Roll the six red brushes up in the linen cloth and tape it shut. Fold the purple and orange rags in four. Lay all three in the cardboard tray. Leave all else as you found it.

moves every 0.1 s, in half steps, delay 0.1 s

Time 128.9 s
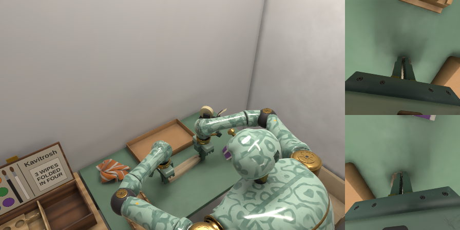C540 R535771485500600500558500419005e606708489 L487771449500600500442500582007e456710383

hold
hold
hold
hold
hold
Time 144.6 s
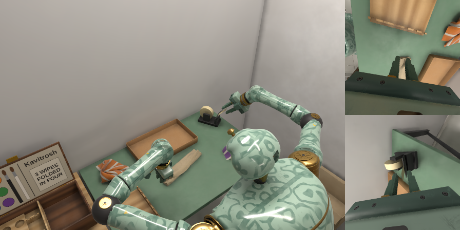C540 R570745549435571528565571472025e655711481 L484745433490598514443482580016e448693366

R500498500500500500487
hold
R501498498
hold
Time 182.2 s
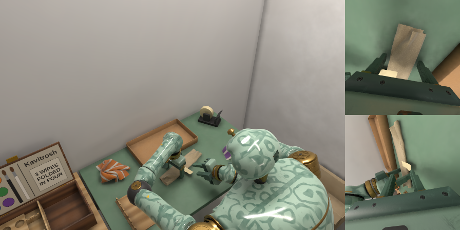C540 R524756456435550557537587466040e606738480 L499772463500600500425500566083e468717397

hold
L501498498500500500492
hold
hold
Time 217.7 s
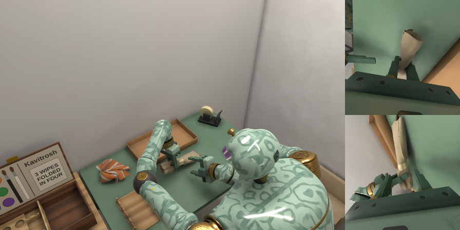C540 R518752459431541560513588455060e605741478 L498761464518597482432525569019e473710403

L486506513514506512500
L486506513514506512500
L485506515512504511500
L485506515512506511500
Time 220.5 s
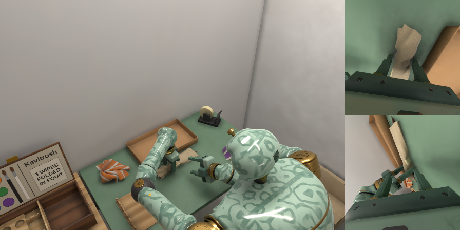C540 R518752459431541560513588455060e605741478 L493769469500600500437500577066e471716399

L501496498
L501478498
L500460500
L501452498
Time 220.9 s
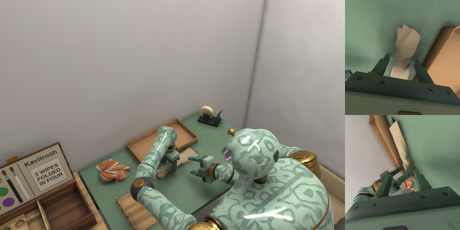C540 R518752459431541560513588455060e605741478 L493765469500600500436500577066e470714399

L503450499
L501450498
L500454500
L500472500
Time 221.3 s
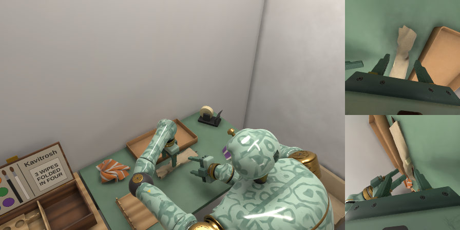C540 R518752459431541560513588455060e605741478 L493755469500600501436499577066e470707400

L503490499
hold
hold
R509496505489506494497 L501496494500504500496
R519494512477514488500e497508494 L501494489500506500493
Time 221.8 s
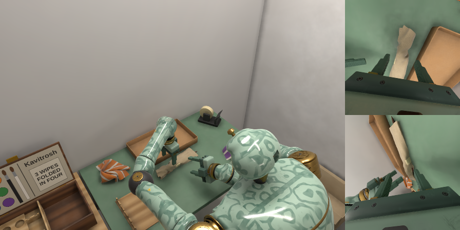C540 R518752459432542560513588454060e605741478 L493754469500600500437500577066e470706400

R522494514473516486500 L502492488500506500500
R519494515473516486496 L504492488500506500497
R519494515473516486500 L502492488500506500500
R521494516473518486497 L502492488500506500497
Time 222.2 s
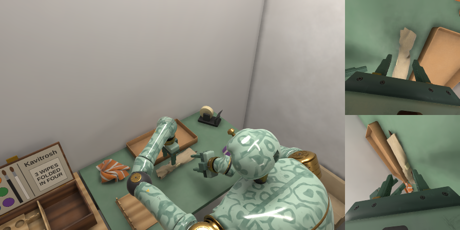C540 R523751463444560557515575436053e604743476 L494752467500600500441500580056e468706398

R521494516473518486500e490478511 L503492486500506500500
R519496515473516486500e494450529 L505492487500506500496
R521494516473516486500e502434535 L502492488500506500500
R521494516472518485495e507430533 L502492488500506500497
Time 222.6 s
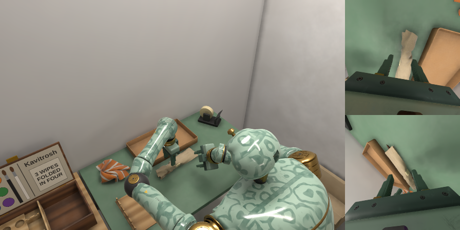C540 R527750466458576550513559420050e603735481 L494751464500600501444499583049e466705397

R522494514472518485500e511440526 L502490488500506500500
R522494514473516486500 L504492488498506499497
R521494516473516486500 L504492488498506499500
R521492516471516487495 L502492488500508500497
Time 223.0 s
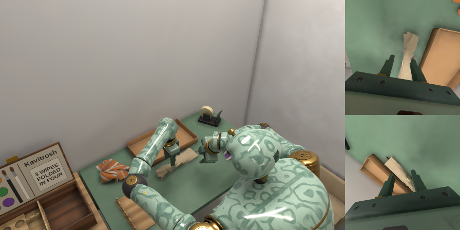C540 R531749470472589537507540409045e605724485 L494749461500600500448500586043e465704395

R521492516472516488500 L502492488
R519492512475514487500 L504492488500506500500
R512496506484508492500 L502494492
hold
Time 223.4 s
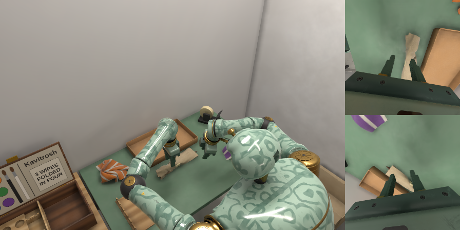C540 R535748473484596521500522402040e607718487 L495748459500600500453500588040e464704394

hold
R500498500
R499500502500498500497 L500500500500500500494
R496508516497488496500 L491506500500498500500
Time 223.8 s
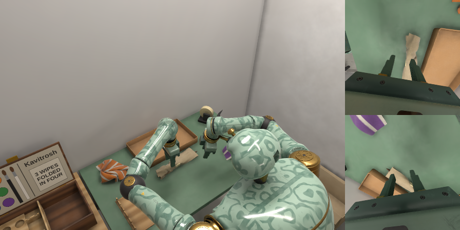C540 R536748473485597520500521402037e608718487 L495748459500600500453500588036e464704394

R492516532497476492497e495532493 L483514498500494500492
R489520537496470491500e492538489 L478516500500492500500
R489520537494468490497 L478516500500494500494
R493520539496468491500 L480514499500494500500
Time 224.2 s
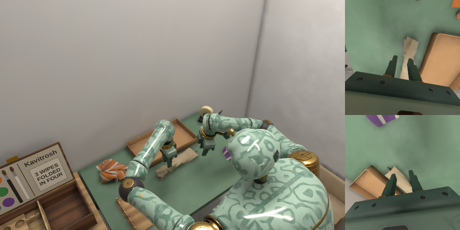C540 R533752481488598513522516404031e606725485 L490751459500600500449500586022e462706392

R491520538496470491497e491510495 L480516499500494500494
R490520540496470491500e488504496 L478516500501494503500
R490518540497470492497 L478516500500494500495
R489520537497468492500 L480516499500494500500
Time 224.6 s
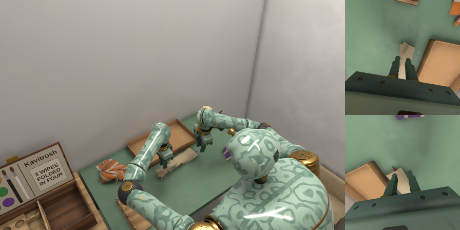C540 R531757490493600507544509411025e603727484 L486755459500600500445500583011e461708391

R491522534496470491500 L480518499500494500497
R492524525495476493500 L483522498
R493526517496482495500 L487524500502498501494
R492526511497486496500 L489528499
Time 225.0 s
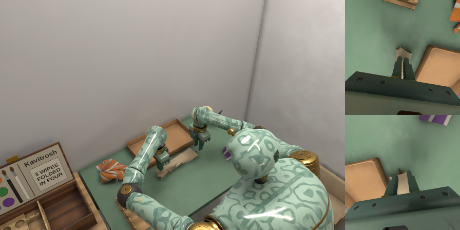C540 R530762496498600501561502421025e598730481 L482760459500600500442500582000e461712389

R492526507497488496500 L489528499
R495524504498492499500 L492526498
R497520501500496500500 L497522501
R500518500 L500520500
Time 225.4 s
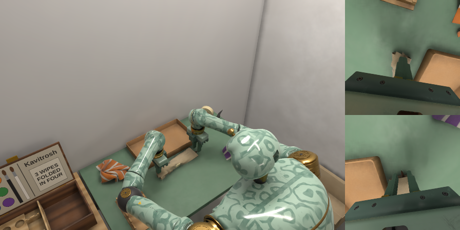C540 R528768497500600499566500425025e595733479 L480766459500600500442500582000e461715389

R500516500 L501518498
R500514500 L501518498
R501514498 L501516498
R501508498 L500510500
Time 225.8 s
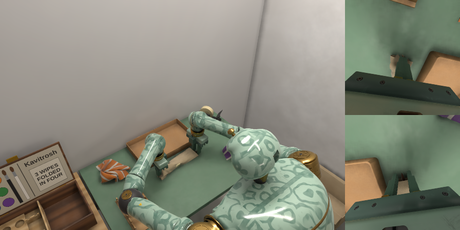C540 R528772497500600500566500425025e595736478 L480770459500600500442500582000e461718388

L500502500
hold
hold
hold
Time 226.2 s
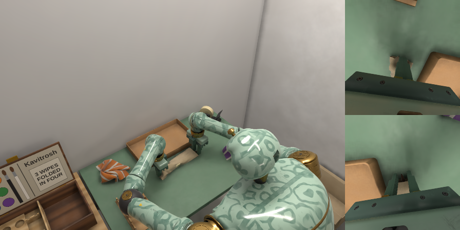C540 R528772497500600500566500425025e595736478 L480770459500600501442500582000e461718388

hold
R501498498500500500494
hold
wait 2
R500500500500500500494 L501500498
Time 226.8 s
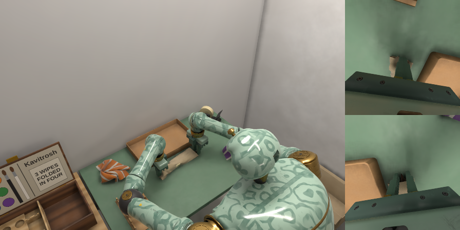C540 R528772497500600500566500425019e595736478 L480770459500600501442500582000e461718388

hold
L500500500
R501498498500500500496 L500500500
hold
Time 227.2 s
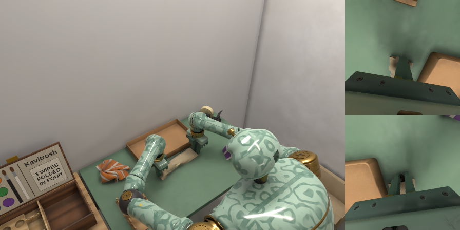C540 R528772497500600500566500425008e595736478 L480770459500600501442500582000e461718388

L501500498
R500498500500500500495
hold
hold
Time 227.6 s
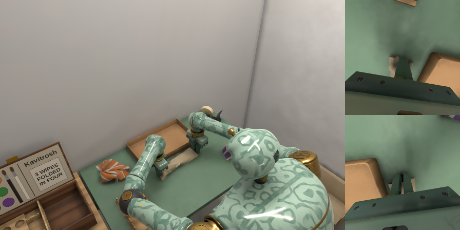C540 R528772497500600499566500425007e595736478 L480771459500600501442499582000e461719388

R501498498
hold
hold
hold
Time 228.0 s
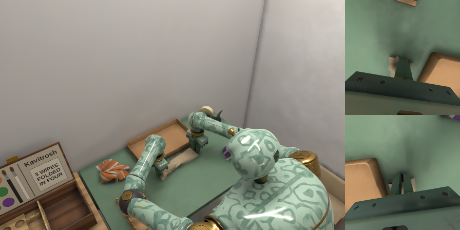C540 R528772497500600500566500425007e595736478 L480771459500600501442500582000e461719388

R507498504
R513498509
R516498513
R516500513
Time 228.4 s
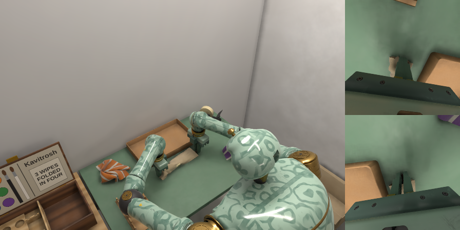C540 R530772499500600499566500425007e597735479 L480771459500600501442500582000e461719388

R517500511500502500500
R515498510
R514498512
R516498513
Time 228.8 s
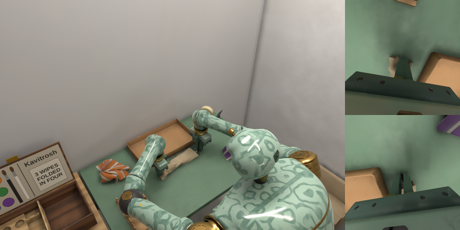C540 R534772502500600499565500424007e599735479 L480771459500600501442500582000e461719388

R516500513
R515498510
R509498505500502500500
R504498502
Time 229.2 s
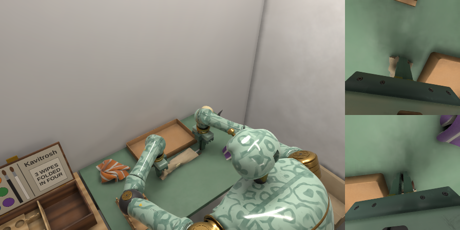C540 R536772504500600499565500424007e602735480 L480771459500600501442500582000e461719388

hold
hold
hold
hold
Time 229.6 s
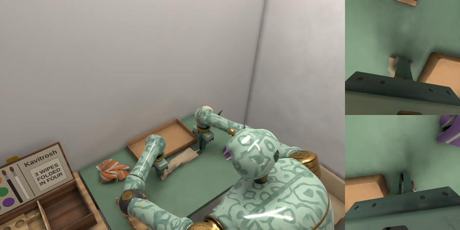C540 R536772504500600499565499424007e602735480 L480771459500600501442500582000e461719388

hold
hold
hold
hold
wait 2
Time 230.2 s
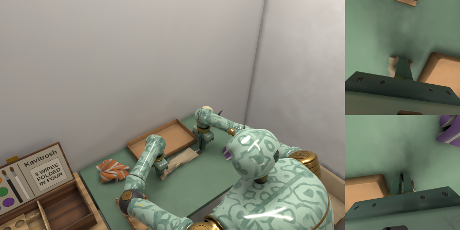C540 R536772504500600499565499424007e602735480 L480771459500600501442500582000e461719388

hold
hold
hold
hold
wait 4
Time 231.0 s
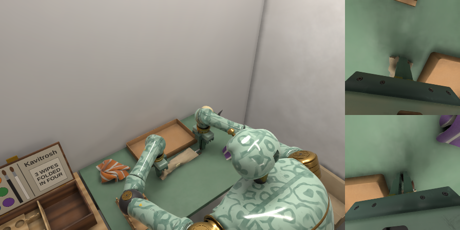C540 R536772504500600499565499424007e602735480 L480771459500600501442500582000e461719388

hold
hold
hold
hold
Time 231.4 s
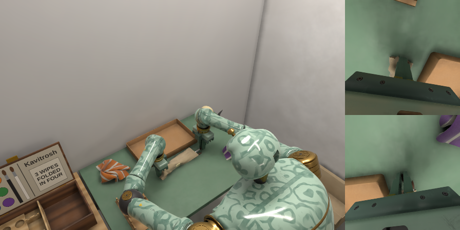C540 R536772504500600499565499424007e602735480 L480771459500600501442500582000e461719388

hold
hold
hold
hold
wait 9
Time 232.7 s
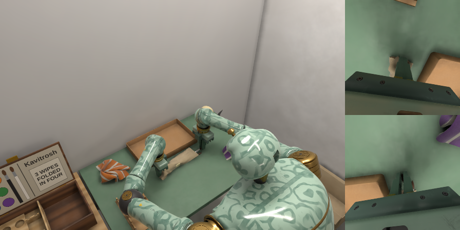C540 R536772504500600499565499424007e602735480 L480771459500600501442500582000e461719388

hold
hold
hold
hold
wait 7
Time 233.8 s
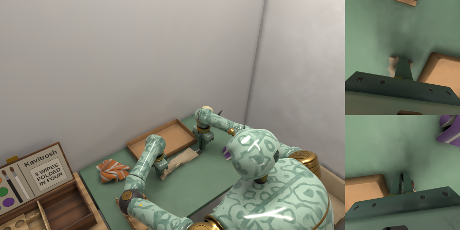C540 R536772504500600499565499424007e602735480 L480771459500600501442500582000e461719388

hold
hold
hold
hold
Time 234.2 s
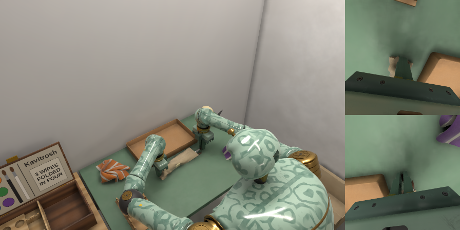C540 R536772504500600499565499424007e602735480 L480771459500600501442500582000e461719388

hold
hold
hold
hold
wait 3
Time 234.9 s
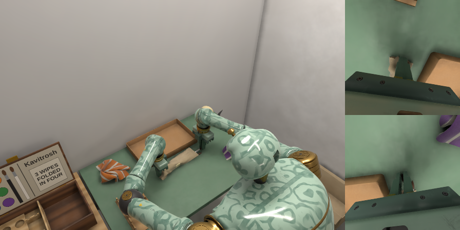C540 R536772504500600499565499424007e602735480 L480771459500600501442500582000e461719388

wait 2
R501500494500506500500
R502500488500510500500
R498498487500508500500
R490498488
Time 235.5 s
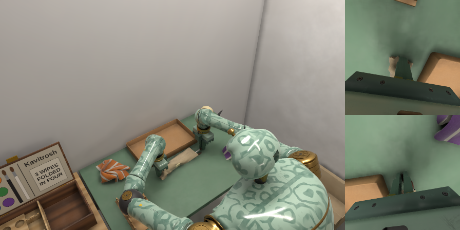C540 R537772503500600500561500421007e602735480 L480771459500600501442500582000e461719388

R488498489
R488498489
R489498490
R489498490500502500500
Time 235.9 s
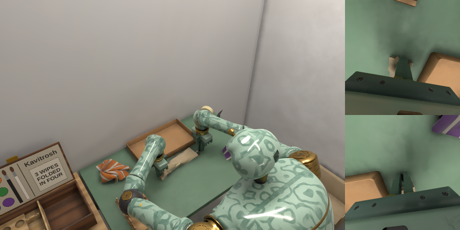C540 R534772500500600499561499421007e600735480 L480771459500600501442500582000e461719388

R488498489
R488498489
R488498489
R488500489
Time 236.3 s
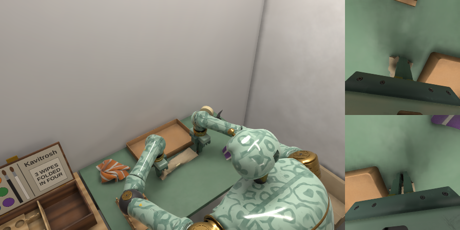C540 R531772498500600499560499420007e598735479 L480771459500600501442500582000e461719388

R488500489502502501500
R489498490
R495498493
hold
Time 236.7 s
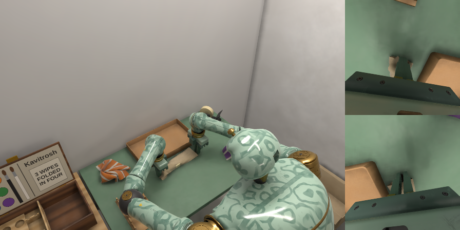C540 R529772496500600500559500420007e596735479 L480771459500600501442500582000e461719388

hold
hold
hold
hold
hold
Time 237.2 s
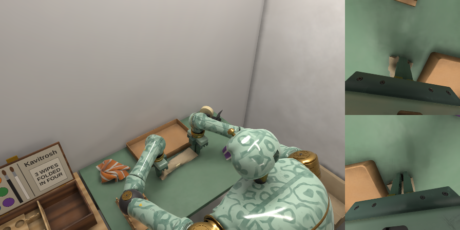C540 R529772496500600500559500420007e596735479 L480771459500600501442500582000e461719388

hold
hold
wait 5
R500498500500500500510
hold
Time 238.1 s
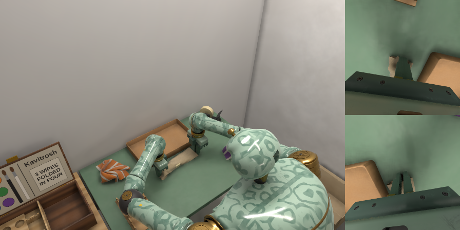C540 R529772496500600500559500420015e596735479 L480771459500600501442500582000e461719388

hold
hold
R504498500
R511500506
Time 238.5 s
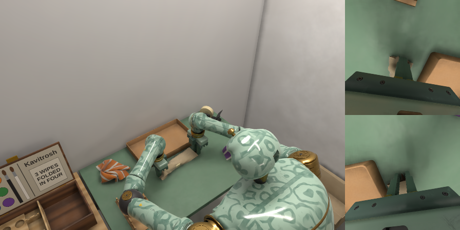C540 R529772496500600500559500420017e597734479 L480771459500600501442500582000e461719388

R519500512
R520498513
R519498512
R511498506 L501500498
